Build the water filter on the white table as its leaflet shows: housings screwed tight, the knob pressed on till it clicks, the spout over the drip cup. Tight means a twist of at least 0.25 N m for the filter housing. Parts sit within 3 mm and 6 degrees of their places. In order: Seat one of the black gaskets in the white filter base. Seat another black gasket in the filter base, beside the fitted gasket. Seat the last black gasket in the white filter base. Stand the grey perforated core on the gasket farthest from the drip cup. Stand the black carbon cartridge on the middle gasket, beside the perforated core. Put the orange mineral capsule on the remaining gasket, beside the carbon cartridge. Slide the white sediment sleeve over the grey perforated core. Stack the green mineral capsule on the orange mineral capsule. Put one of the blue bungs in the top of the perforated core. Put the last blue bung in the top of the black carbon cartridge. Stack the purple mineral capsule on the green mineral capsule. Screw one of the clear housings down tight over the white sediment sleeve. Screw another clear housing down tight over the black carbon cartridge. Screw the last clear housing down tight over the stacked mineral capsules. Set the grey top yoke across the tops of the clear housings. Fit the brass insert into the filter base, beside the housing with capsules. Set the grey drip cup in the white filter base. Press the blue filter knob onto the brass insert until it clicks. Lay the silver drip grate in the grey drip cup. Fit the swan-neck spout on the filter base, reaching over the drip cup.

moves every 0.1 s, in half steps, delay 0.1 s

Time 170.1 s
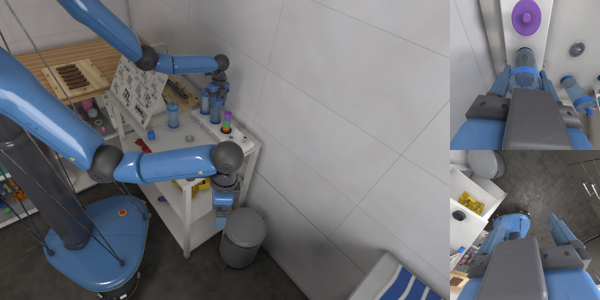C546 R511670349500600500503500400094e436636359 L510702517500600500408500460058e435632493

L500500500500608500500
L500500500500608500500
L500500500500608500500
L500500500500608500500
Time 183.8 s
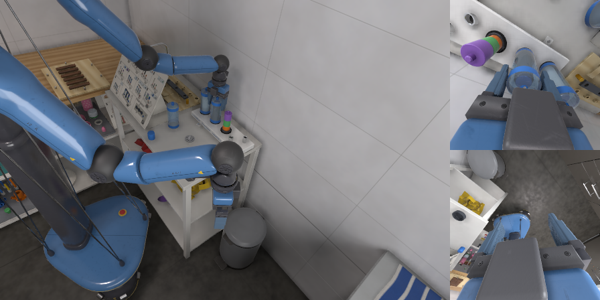C546 R511670349500600500503500400094e436636359 L510702517500600500416500554067e435632492

L499442502
L497438500500498500500
L493442499500494500505
L477454497499482502500
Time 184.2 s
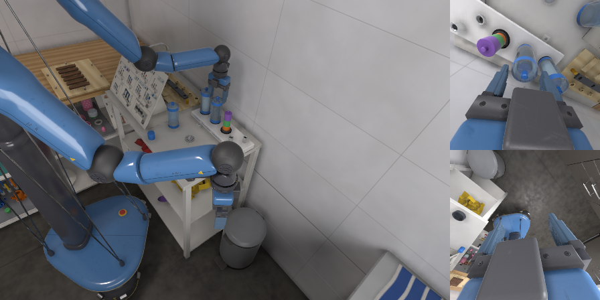C546 R511670349500600500503500400094e436636359 L510690517500600500416500554067e434633492

L458470495499468502500
L439488492500450500500
L428498491500434500500
L428504491499426502500
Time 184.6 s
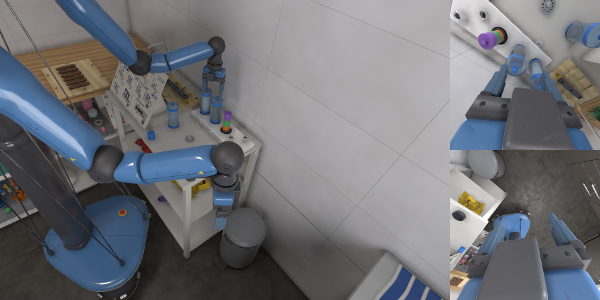C546 R511670349500600500503500400094e436636359 L501683516500600500405500532072e427638490

L432510492499424502500
L434512493500422500500
L435512491500420500500
L435512491499422502500
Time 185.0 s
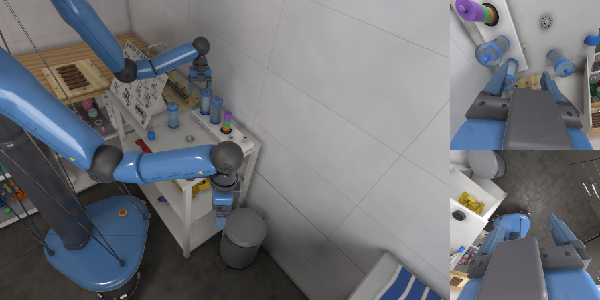C546 R511670349500600500503500400094e436636359 L486684514501600500403501474072e413646487

L432512492499424502500
L428514491499428502500
L426516490499434502500
L431518491500450500500
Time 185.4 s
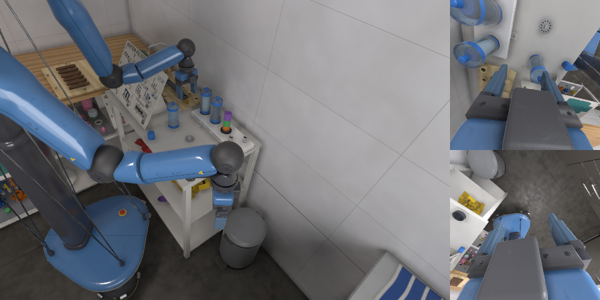C546 R511670349500600500503500400094e436636359 L471687512501600500434500425072e399650483

L439518492502468501500
L458518495500484503500
L477516497
L490510500
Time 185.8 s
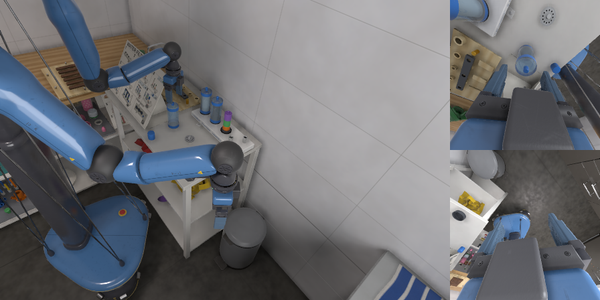C546 R511670349500600500503500400094e436636359 L458691511500600500458500409072e388653478

hold
hold
hold
hold
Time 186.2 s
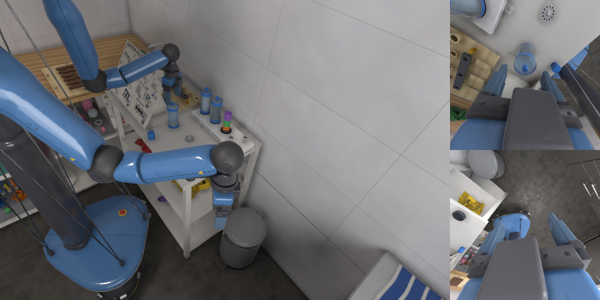C546 R511670349500600500503500400094e436636359 L456692511500600500458500409072e386653477

L498516499
L500536497
L501558498
L500570500
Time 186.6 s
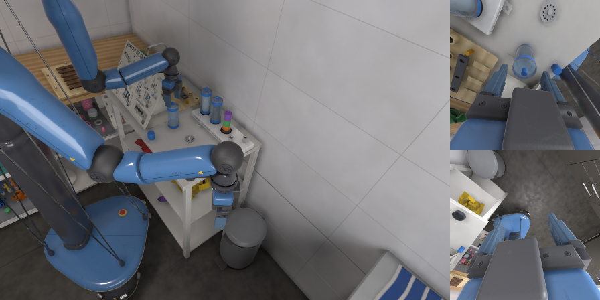C546 R511670349500600500503500400094e436636359 L457698510500600500457500410072e386653477

L497556500
L499532502500500497473
L500516500
hold
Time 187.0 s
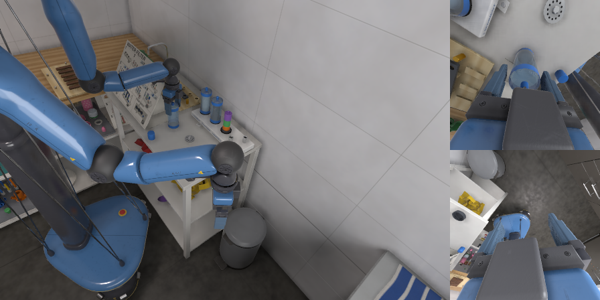C546 R511670349500600500503500400094e436636359 L456709510500600500457500410070e384653476

L500500500
hold
hold
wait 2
L503486500500498500500
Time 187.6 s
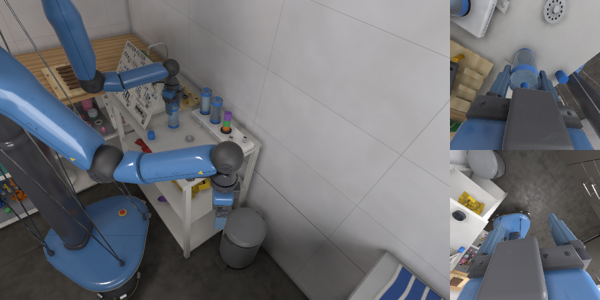C546 R511670349500600500503500400094e436636359 L456709510500600499457500410059e384653476

L510472498502490501500
L528460491502472501500
L544454487500452500500
L552456483498434499500
